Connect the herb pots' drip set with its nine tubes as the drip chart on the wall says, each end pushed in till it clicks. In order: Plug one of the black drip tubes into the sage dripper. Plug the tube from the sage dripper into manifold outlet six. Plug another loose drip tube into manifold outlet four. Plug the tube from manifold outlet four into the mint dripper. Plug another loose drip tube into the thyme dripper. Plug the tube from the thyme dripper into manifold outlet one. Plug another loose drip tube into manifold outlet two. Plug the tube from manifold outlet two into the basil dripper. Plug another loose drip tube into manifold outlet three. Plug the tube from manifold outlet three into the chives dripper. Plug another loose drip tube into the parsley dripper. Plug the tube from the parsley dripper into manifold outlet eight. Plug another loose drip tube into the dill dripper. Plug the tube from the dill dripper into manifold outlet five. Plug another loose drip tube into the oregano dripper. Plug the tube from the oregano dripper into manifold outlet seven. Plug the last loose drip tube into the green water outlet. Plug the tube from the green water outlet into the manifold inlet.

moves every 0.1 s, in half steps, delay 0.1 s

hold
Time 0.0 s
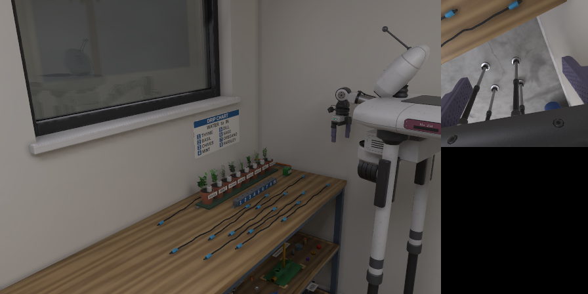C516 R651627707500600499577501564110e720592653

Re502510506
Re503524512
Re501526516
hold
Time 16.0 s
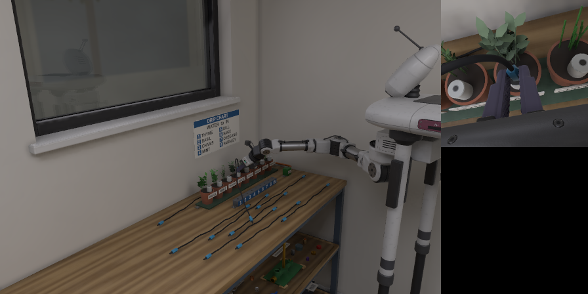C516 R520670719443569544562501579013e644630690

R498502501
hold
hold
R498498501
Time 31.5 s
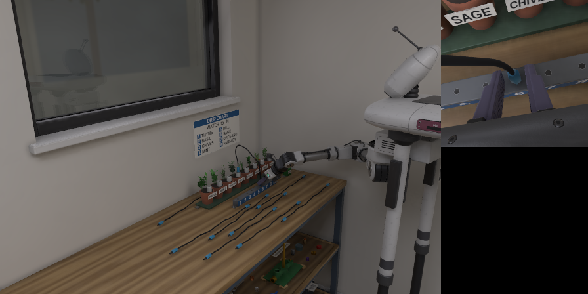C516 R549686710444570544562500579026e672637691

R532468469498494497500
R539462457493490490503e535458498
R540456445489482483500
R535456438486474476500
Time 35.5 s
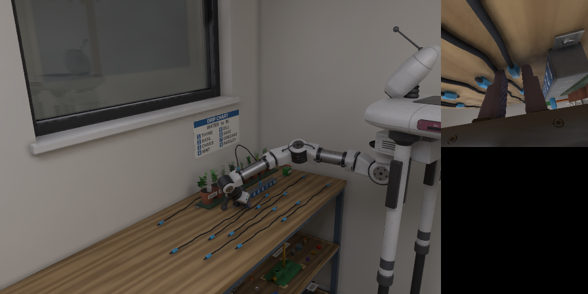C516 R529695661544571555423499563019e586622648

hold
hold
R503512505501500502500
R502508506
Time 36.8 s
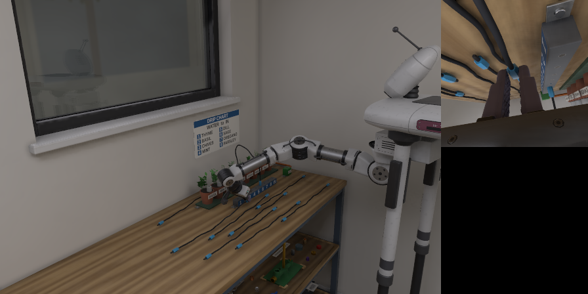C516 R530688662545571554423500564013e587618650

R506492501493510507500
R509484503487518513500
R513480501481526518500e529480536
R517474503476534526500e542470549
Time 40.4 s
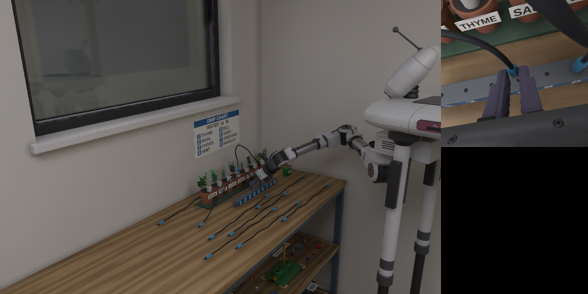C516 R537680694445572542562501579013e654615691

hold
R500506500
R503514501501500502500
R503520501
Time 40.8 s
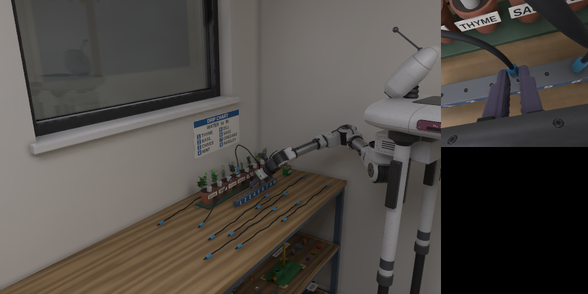C516 R537681694445572542562501579013e654616691

R502522499
R500522500
R500522500
R500528500
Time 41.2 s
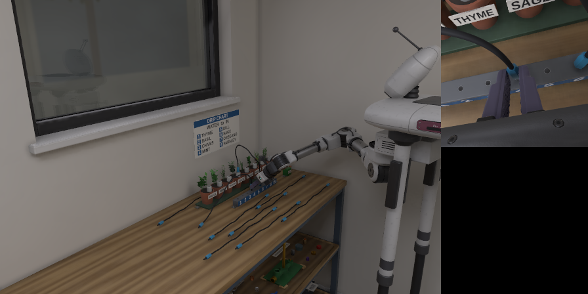C516 R537684693444571543562501579013e654619691

R501532502
R501534502
R499538503
R499540503
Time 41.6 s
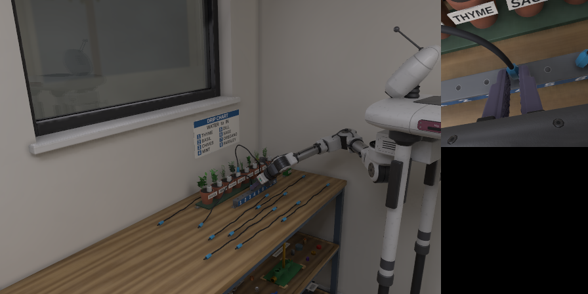C516 R537685693443569544561501579013e655621691

R501542502
R501544502
R501544502
R501540502
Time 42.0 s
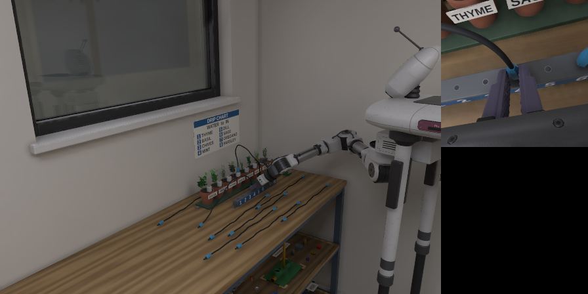C516 R537686693442568544561501579013e655623691

R501544502
hold
R501546502
hold
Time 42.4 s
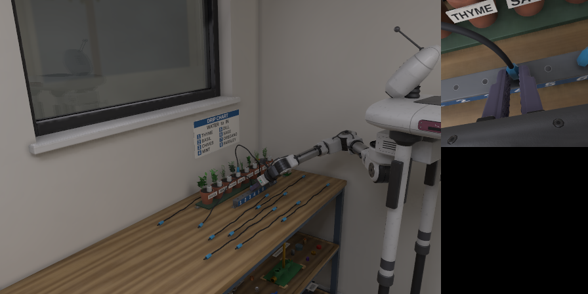C516 R537687693441568545561501579013e655624691

R501546502
hold
hold
hold
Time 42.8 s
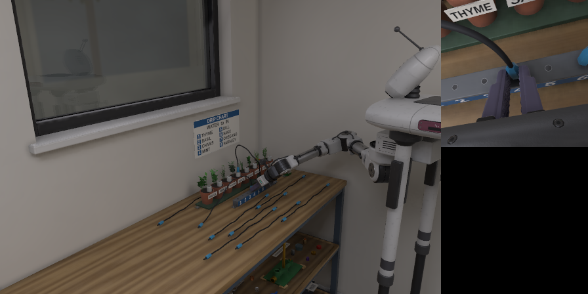C516 R537687693442568545561501579013e655624691

R501526502
R501510502
R501500502
R500492500
R500490500
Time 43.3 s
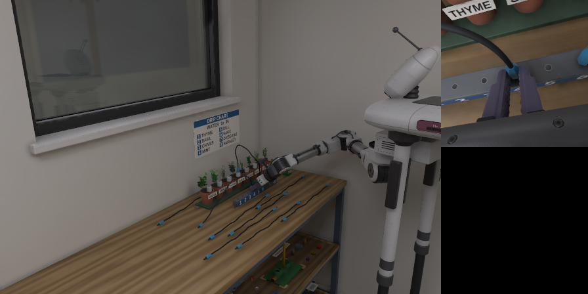C516 R537687693444571543561501579013e654622691

hold
hold
R502498499500500500500
hold
hold
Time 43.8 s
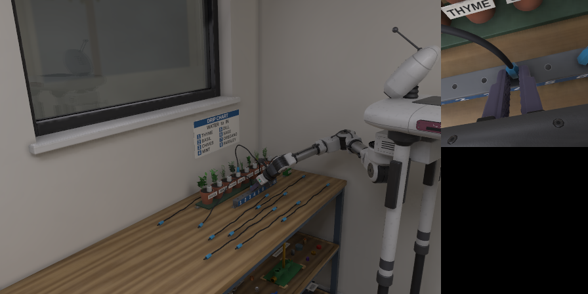C516 R537687693445572542562501579013e654622691

hold
R500500500
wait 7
R500500500500500500513
hold
hold
hold
hold
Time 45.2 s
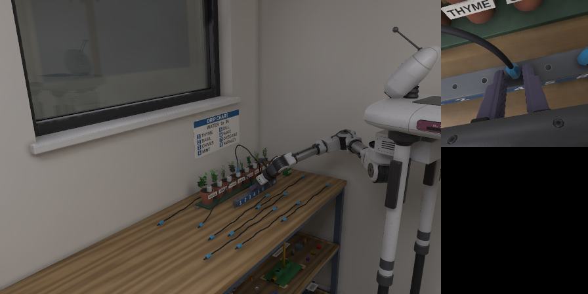C516 R537687693445572542562501579026e654622691

hold
R502500499
R508490494501500502500
R517476486501502502503
R529462468499504498500
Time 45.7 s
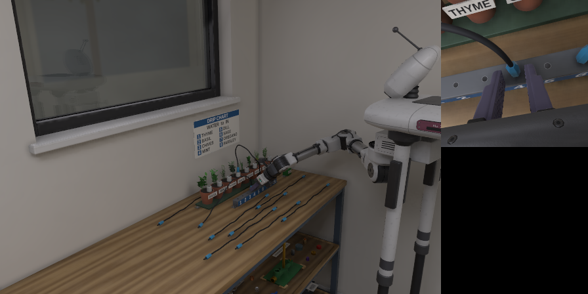C516 R538686693445572542562501579026e655622691

R539452450496508493504e512458497
R540446430488518486500e487444492
R533442413482526481500e459442486
R511448401474534476500e422454480
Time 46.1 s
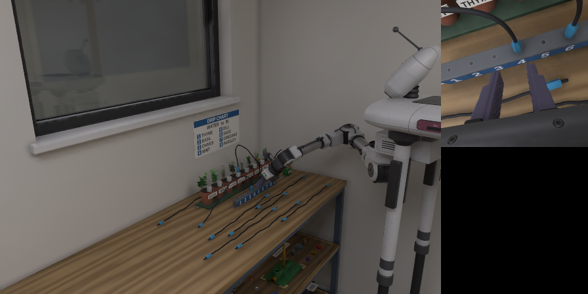C516 R545676682453577543568501573030e656614691

R486460396471540474500e391472474
R458474394466542475500e367488463
R438486392463542477500e361502453
R424494394461542481500e365516446
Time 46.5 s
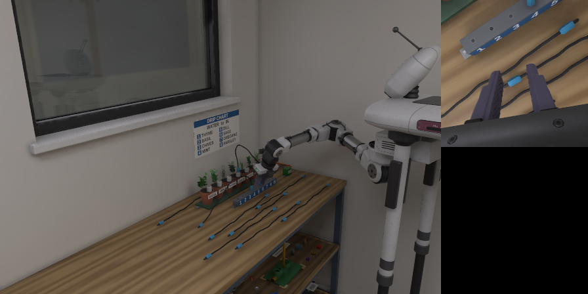C516 R539668659481593532587501548030e630608683

R419498397460542483500e377528442
R419500397459542486500e388530437
R419500397459542489500e402532436
R419502397458542492500e413534435
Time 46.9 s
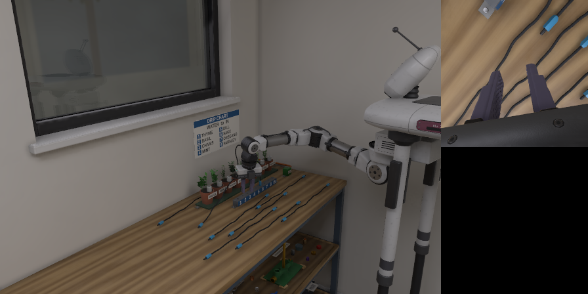C516 R525668640497599511597500524030e612612674

R419502400457542497500
R415502412457542500500
R413508431456542503500
R404516461457542507500
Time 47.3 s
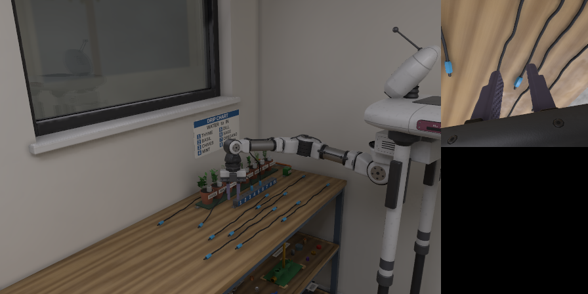C516 R509669621500598482600499494030e596620661

R398522488459542511500
R396532514460544515500
R399542529461542517500e483544471
R415552531466538518500e493544483
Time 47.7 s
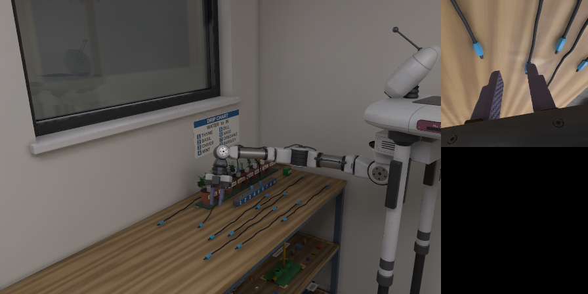C516 R489674618485589457594499465030e588630652

R433552523472534516500
R458546509480526513500
R478534503486518512500
R491518501
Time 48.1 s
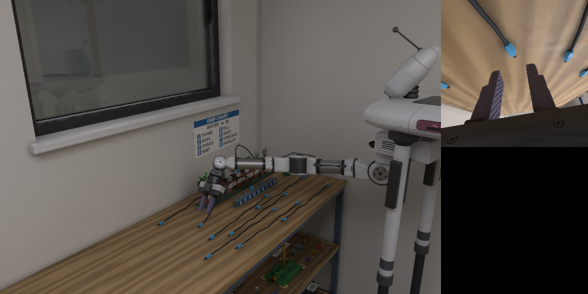C516 R477685621466577446584499446030e587640650

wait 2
R500500500
hold
R499506498498500501500
R494518492497502502500
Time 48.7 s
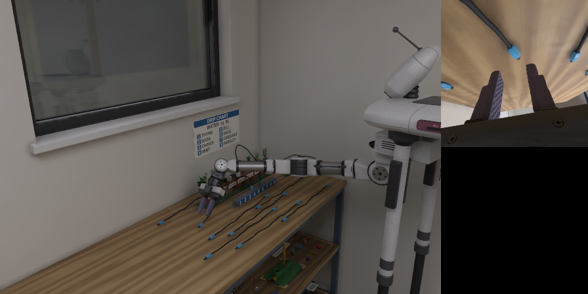C516 R477686621464576446583500445030e588641650

R489532483495502503500
R486542476494500506500
R486542476494500506500
R490532485
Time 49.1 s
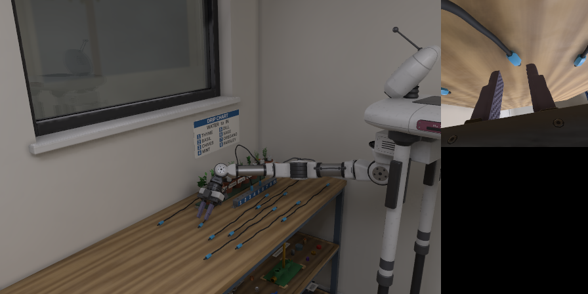C516 R475692617462573443583500444030e587647647

R494518492
hold
hold
hold
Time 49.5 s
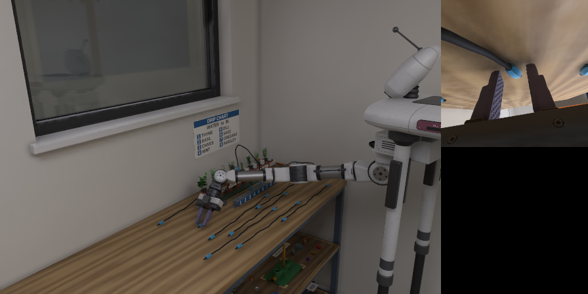C516 R474696616461572443583500444030e587648646

R501502502
R501504502
R501506502
hold
R502504499
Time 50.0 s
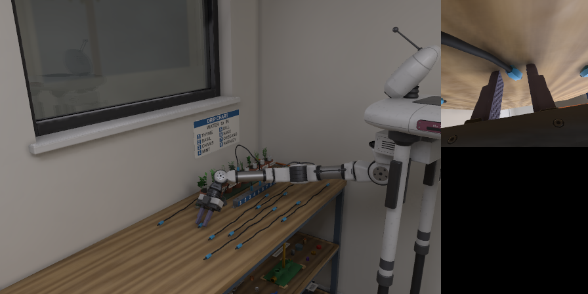C516 R474696616461572443583500444030e587648646

R502504499499498498470
hold
hold
hold
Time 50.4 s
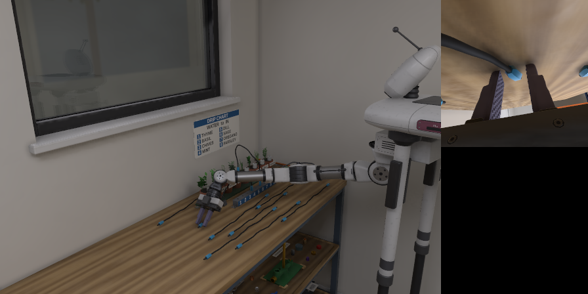C516 R474696616462572442583499445021e587648646

hold
hold
R498500501
R498486501
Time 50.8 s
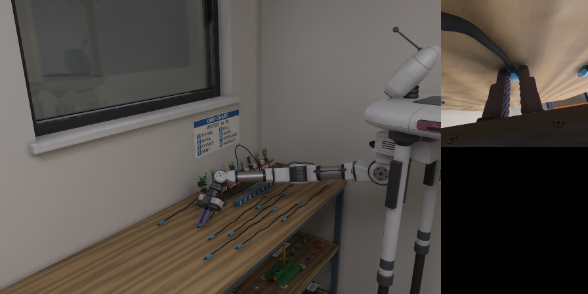C516 R474696616462572442583499445013e587648646

R498468501
R500454500
R500456500
R500474500
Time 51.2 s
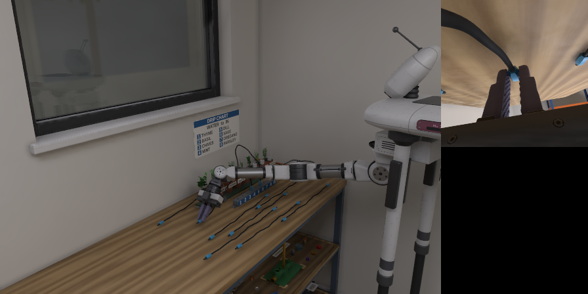C516 R474689616462572442583500444013e587645647

hold
hold
R500498500
hold
R502496499502498499500
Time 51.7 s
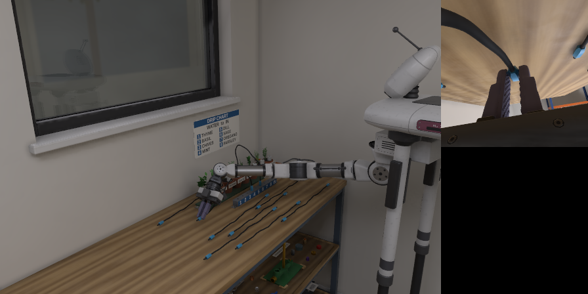C516 R474688616462572442583499445013e587645647

R506488498505494497500
R512472497513488494500
R521454498519480489500e479440480
R531440496527470487500
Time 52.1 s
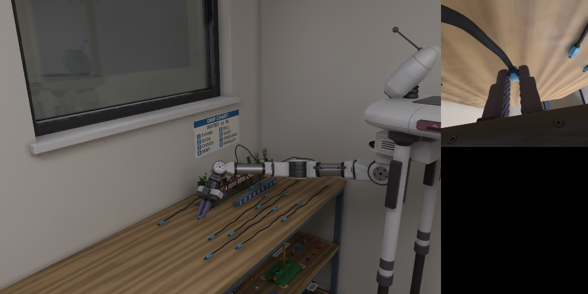C516 R476684616467576444586500449013e585639645

R544430494535462484500
R558434490540458485500
R569444492543458486500
R580456494544458490500
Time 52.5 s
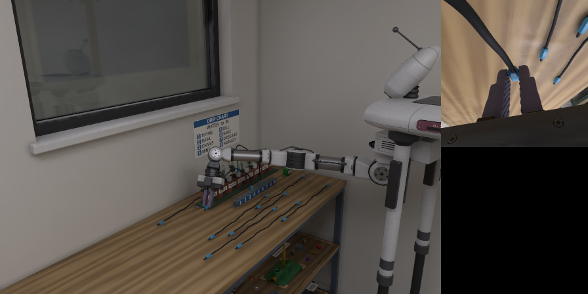C516 R485671615488591459596501474013e582625642

R585466498545456492500
R587474507544456494500
R580482523545456499500e537458548
R575490541544456502500e542458552
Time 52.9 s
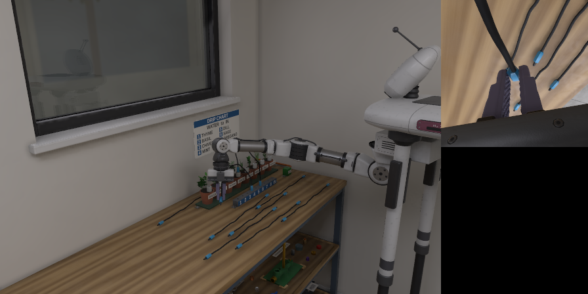C516 R500664615500599484600500500013e586619648

R569494560545456506500e549458556
R564498570543458510500e558464562
R563500576542458513500e568464565
R561502577542458516500e574466564
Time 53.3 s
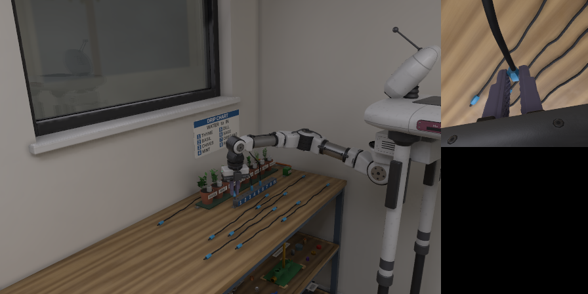C516 R514663625495599514595500530013e596610660

R559502578541456518500e587468565
R553500580538458520500e595472564
R544500584534458523500e600478560
R528500585531460525500e599488554
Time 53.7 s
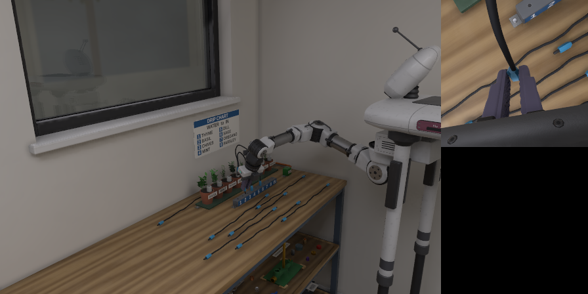C516 R527663643471588538580500561013e619603676

R506502588527464523500e588500545
R482502584521472520500e564510532
R457502579512482514500e531516518
R436500574506490508500e499520506
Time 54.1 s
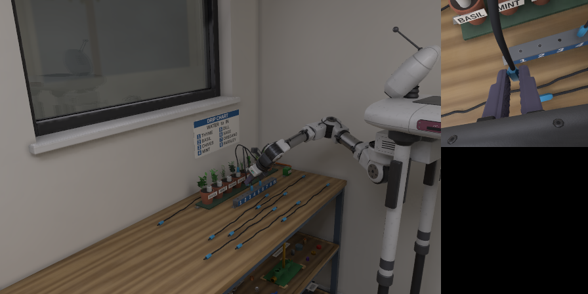C516 R526663660449575543564499577013e632604683

R422500571e476522497
R416500568501500502500e458520487
R415500567e450522483
R417500563e449526481
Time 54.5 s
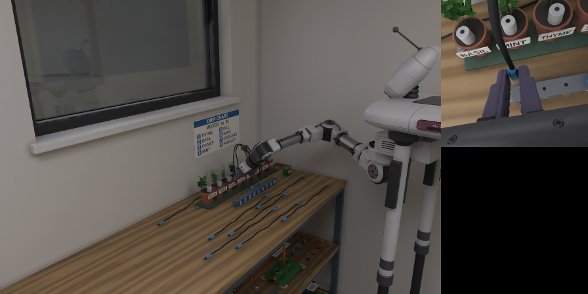C516 R513663673447573543561499579013e628607682

R425502557e451526480
R439500546e458518480
R456500532e470512484
R473500518e481508489
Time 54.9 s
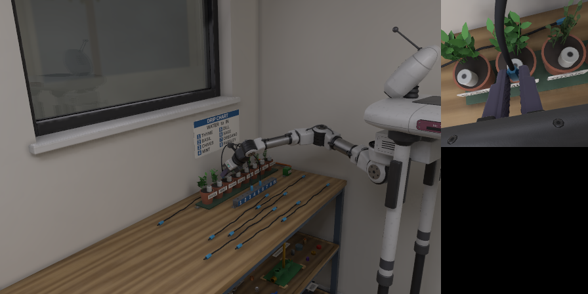C516 R497664686447573543562499579013e616612677

R488500508
hold
hold
hold
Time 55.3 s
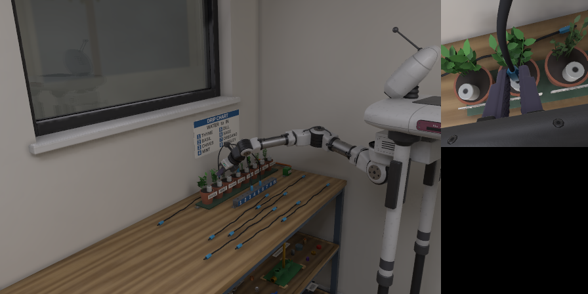C516 R495664688447573543562499579013e615613677

R500504500
R500512500499500503500
R500520500
R500522500
R500522500
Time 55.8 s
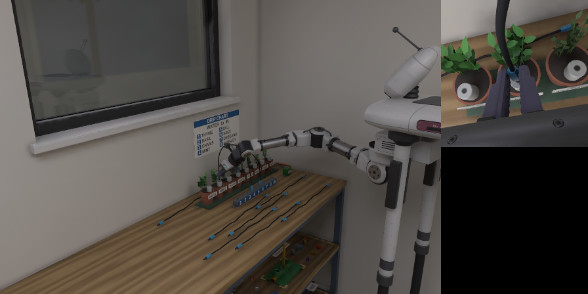C516 R495666687446572543562500579013e615614677

R500522500
R500526500
R498528501
R498532501
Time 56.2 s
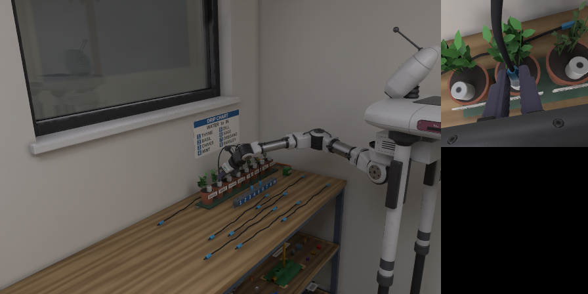C516 R495669687445571543562500579013e616617677

R498538501
R498542501
R498540501498500497500
R498544501
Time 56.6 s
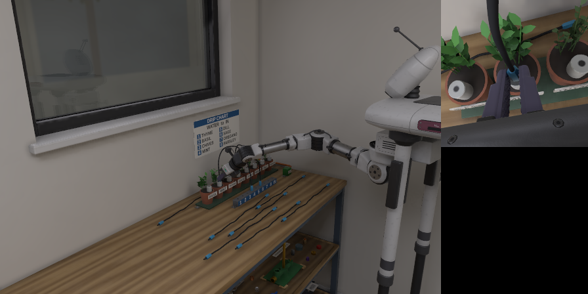C516 R495670687444570544562500579013e616618678

R498546501
R498550501
R498552501
R498554501
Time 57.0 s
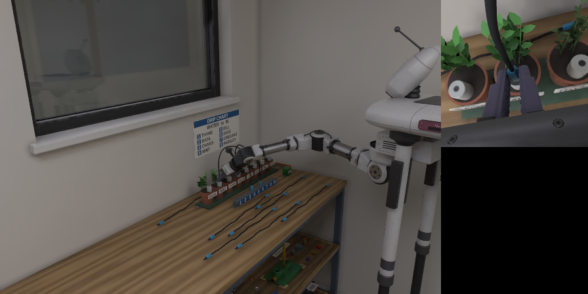C516 R495670687443569545562500579013e616619678

hold
hold
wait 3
R498538501
R498524501
